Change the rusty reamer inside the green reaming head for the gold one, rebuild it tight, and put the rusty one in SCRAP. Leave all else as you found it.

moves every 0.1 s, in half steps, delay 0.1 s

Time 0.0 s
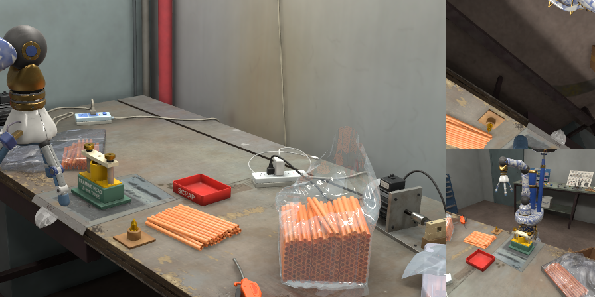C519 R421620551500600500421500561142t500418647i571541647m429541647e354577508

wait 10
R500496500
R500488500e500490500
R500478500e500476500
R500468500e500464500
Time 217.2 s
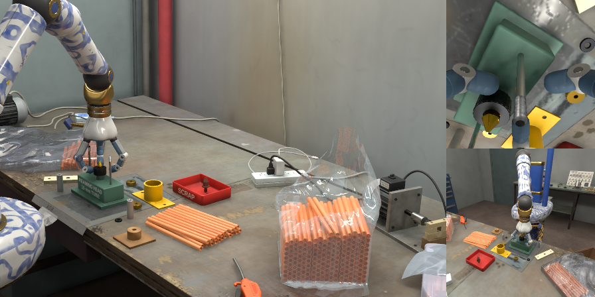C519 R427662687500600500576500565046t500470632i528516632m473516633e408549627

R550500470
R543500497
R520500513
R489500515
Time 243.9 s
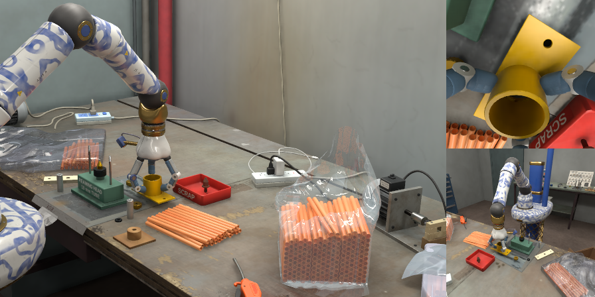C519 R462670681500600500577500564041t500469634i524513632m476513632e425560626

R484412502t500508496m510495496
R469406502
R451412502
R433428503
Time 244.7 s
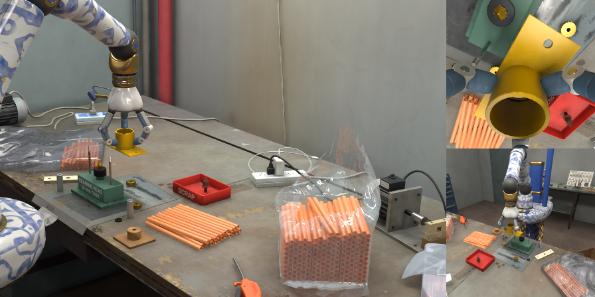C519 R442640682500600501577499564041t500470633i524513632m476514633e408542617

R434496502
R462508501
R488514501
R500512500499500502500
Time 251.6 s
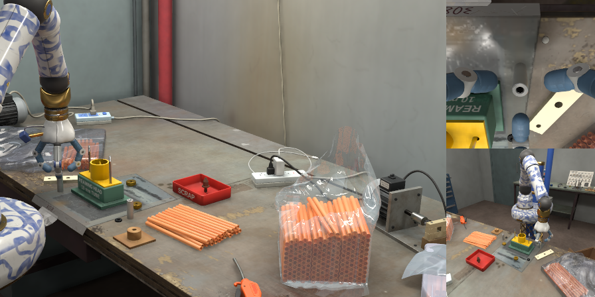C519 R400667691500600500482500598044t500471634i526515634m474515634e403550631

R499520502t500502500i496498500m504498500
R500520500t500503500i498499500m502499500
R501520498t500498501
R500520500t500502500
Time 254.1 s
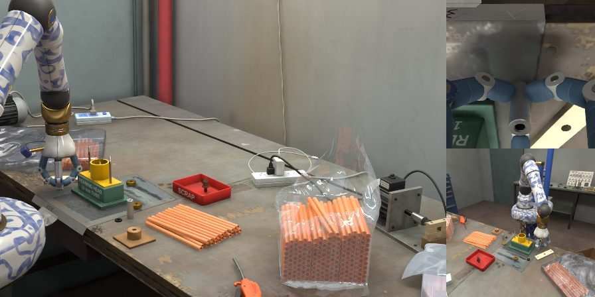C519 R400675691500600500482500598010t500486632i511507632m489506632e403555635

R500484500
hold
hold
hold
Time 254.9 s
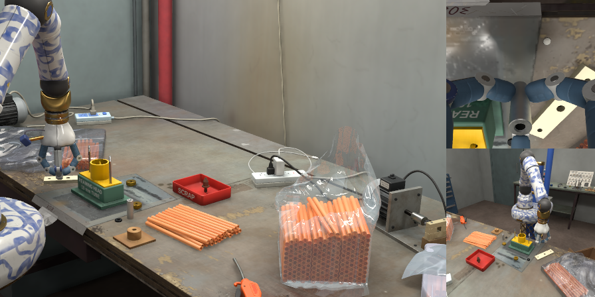C519 R400666691500600500483500599010t500486632i511507632m489506632e403551631

R528402501500520500500
R538410499499528502500
R546426500499534502500
R548442501498536499500
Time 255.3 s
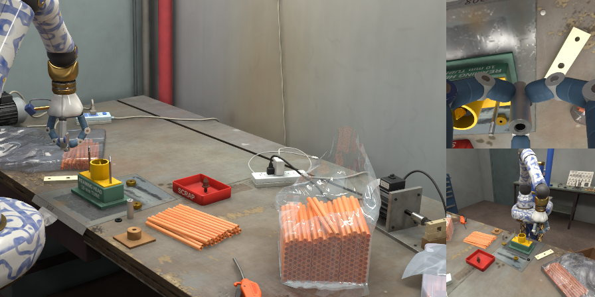C519 R407647691500600500499500600010t500486632i511507632m489506632e402543623

R548452501498536499500
R548460501500534500500
R543472501500530500500
R532484501500524500500
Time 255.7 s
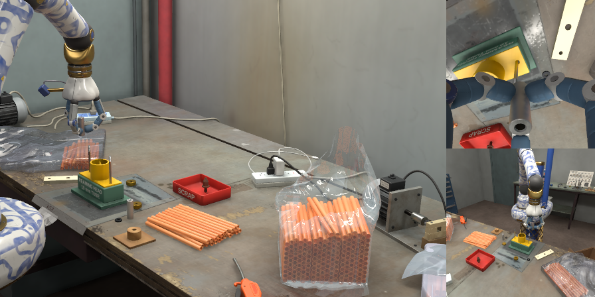C519 R417637691500600500525500597010t500486632i511507632m489506632e402541619

R518502499500514500500
R507514499
hold
R500504500
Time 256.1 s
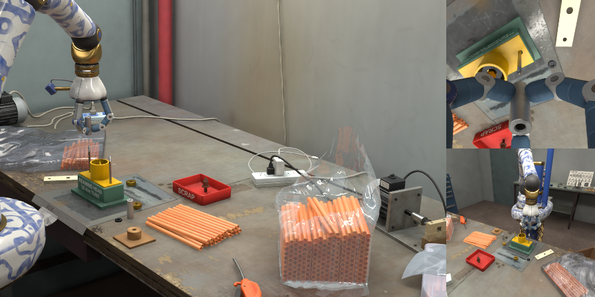C519 R420638691500600500533500594010t500486632i511507632m489506632e404542619

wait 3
R500502500
R500504500
R500508500
R498510499
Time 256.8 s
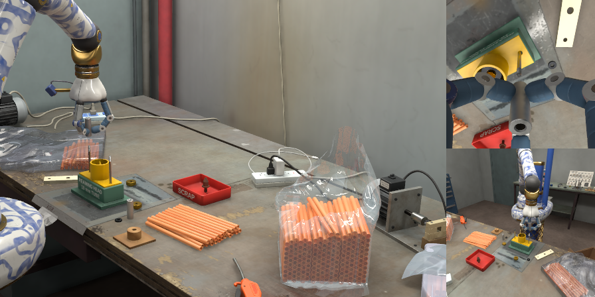C519 R420639692500600500533500595010t500486632i511507632m489506632e404542620

R498510499i492494494
R501510498
R501512498
R500512500
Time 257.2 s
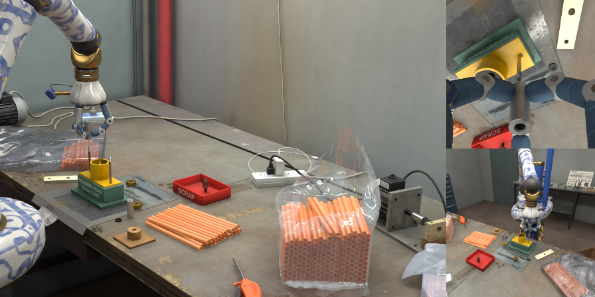C519 R420641691500600500533500595010t500486632i511506632m489506632e404543620

R500510500
R500510500
R500510500
R500510500
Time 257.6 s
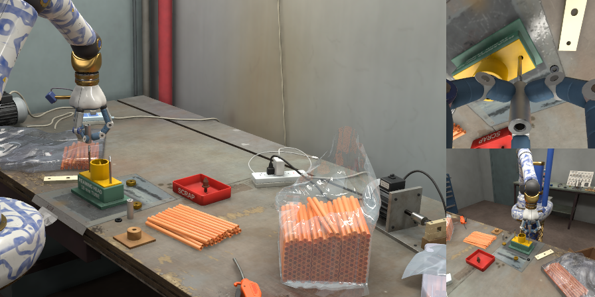C519 R420643691500600500533500595010t500486632i511506632m489506632e404543621

R500510500
R500512500
R500510500
hold
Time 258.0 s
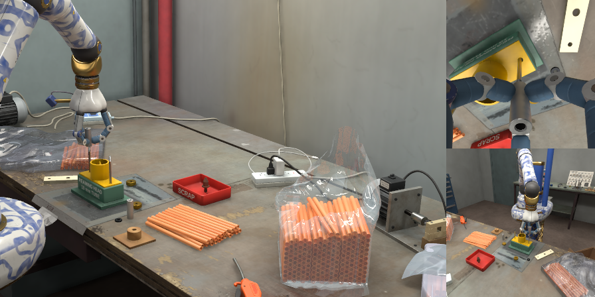C519 R420646691500600500533500595010t500486632i511506632m489506632e405544622

Rm507495496
hold
hold
R500514500
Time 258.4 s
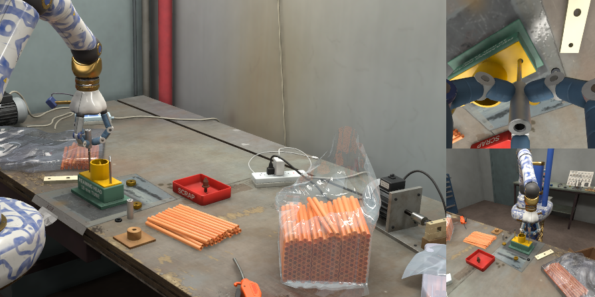C519 R420646691500600500533500595010t500486632i511506632m489506632e405544622

R500532500
R500544500
R498546499
R498548499
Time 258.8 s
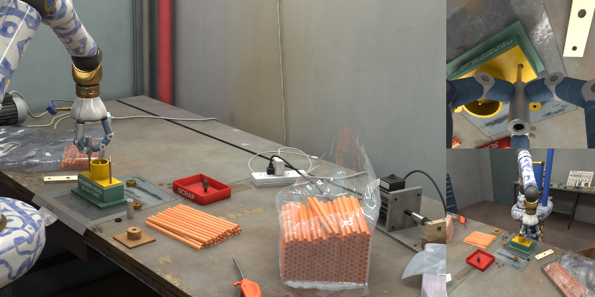C519 R420652692500600500533500595010t500486632i511506632m489506632e406546624

R498546499
R500538500
R500524500
R501512498
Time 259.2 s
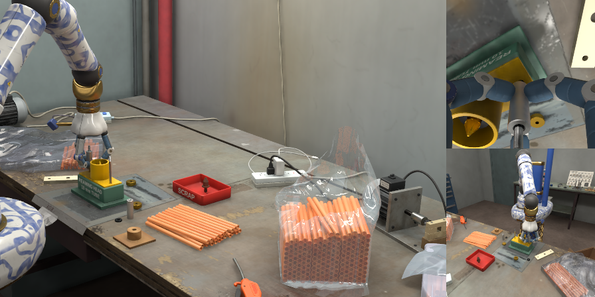C519 R420661692499600500533500595010t500486632i511506632m489506632e407550628

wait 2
Rt500504497i494496495m506497496
Rt500502499i498499499m502499499
Rt500499500i501500500m499500500
Rt500499500i501501500m499500500
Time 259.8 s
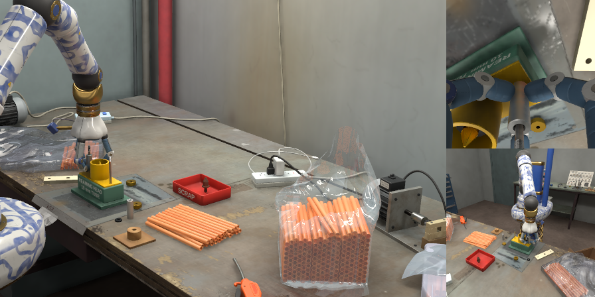C519 R420663691500600500533500595011t500485632i512506632m488506633e408551629

Rt500498500i501501500m498501500
Rt500497500i502501500m498501500
Rt500494500i506503500m494504500
Ri506503500m494504500
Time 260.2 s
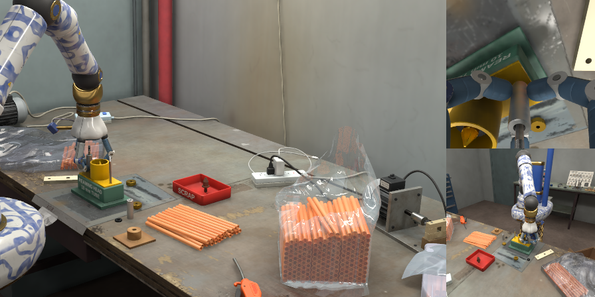C519 R420663691500600500533500595016t500482632i514508632m486507633e408551629

hold
hold
R500496500i501501500
R500478500
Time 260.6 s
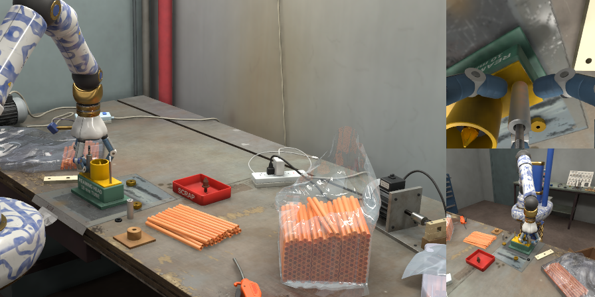C519 R420663691500600500533500595027t500478632i519510632m481511633e408551629

R500456500
R500430500
R503412497498504499500
R516412479498526499500
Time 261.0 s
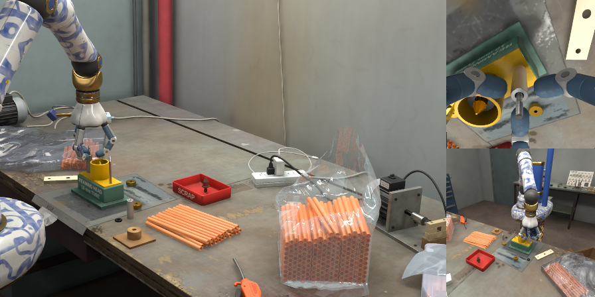C519 R420652691500600500533500594028t500478632i519511632m481511633e406547625

R531428459500554500500
R546464439500580500500
R556496426497594501500
R561512422497602501500
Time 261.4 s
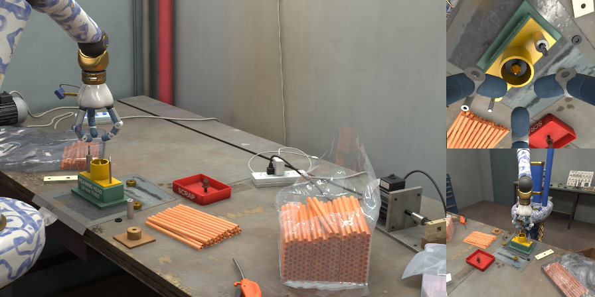C519 R427640682500600500570500572028t500478632i519511632m481511633e403539616

R563516421498604499500
R561516420499602497500
R561518422498602499500
R560524424500600500500
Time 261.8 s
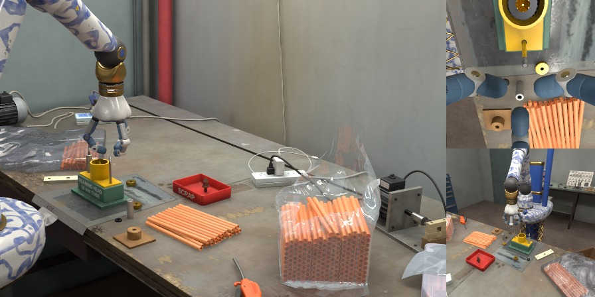C519 R440644665500600500600500505028t500478632i519511632m481511633e402536610

R555536428500592500500
R541558446498570499500e527512508
R526578466498544499500
R512576483499520497500
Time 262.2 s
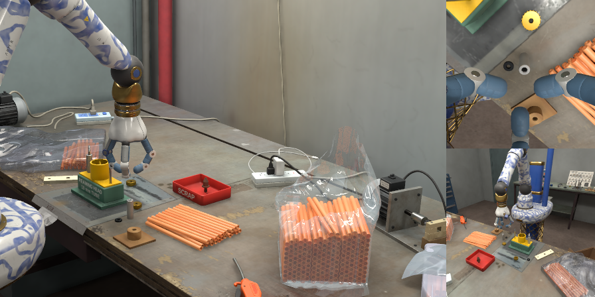C519 R450654652499600500585501448028t500478632i519511632m481511633e406537609

R502556495501506498500
R498530499
hold
hold
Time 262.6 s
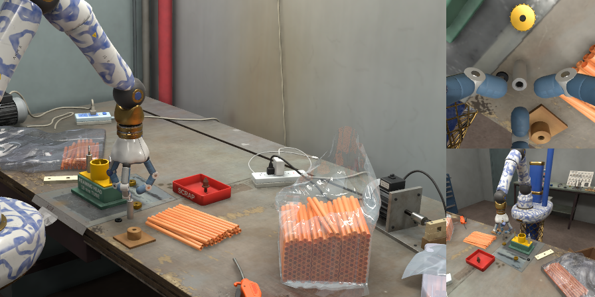C519 R451664651500600500582501443028t500478632i519511632m481511633e411541614

hold
hold
R500516500
R498532499
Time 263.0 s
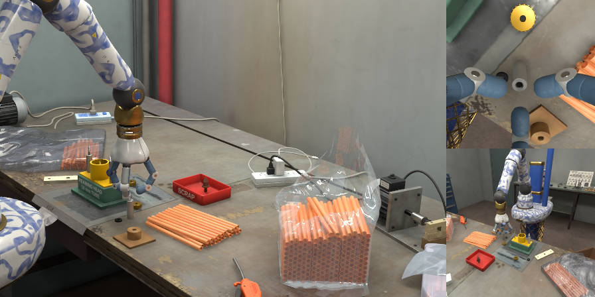C519 R451664651500600500583500444028t500478632i519511632m481511633e411541614

R500548500
R500552500
R500544500
R500530500
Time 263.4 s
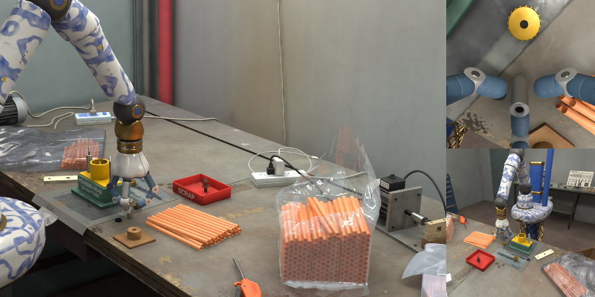C519 R451674651500600500583500444028t500478632i519511632m481511633e415546618

R498514499
hold
hold
hold
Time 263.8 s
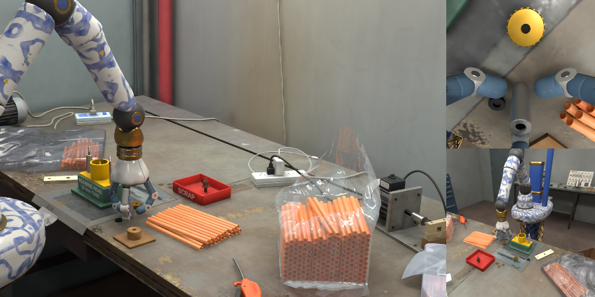C519 R451677651500600500583500444028t500478632i519511632m481511633e416548620

hold
Rt500505500i496498500m505498500
hold
Rt500505500i496498500m505498500
Rt500503500i496497500m505497500
Rt500503500i496497500m504497500
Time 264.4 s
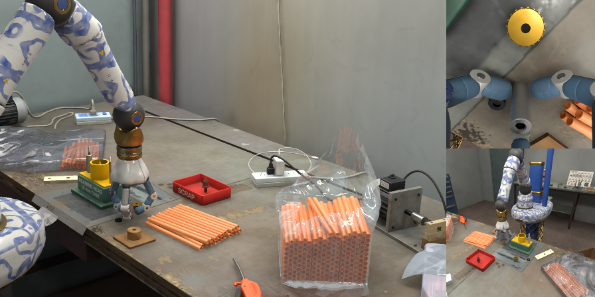C519 R451677651500600500583500444019t500483632i516509633m485509633e416548620

Rt500503500i496497500m505497500
Rt500504500i495498500m505497500
Rt500500499i497499498m503499498
Rt500503497i494497495m506497494
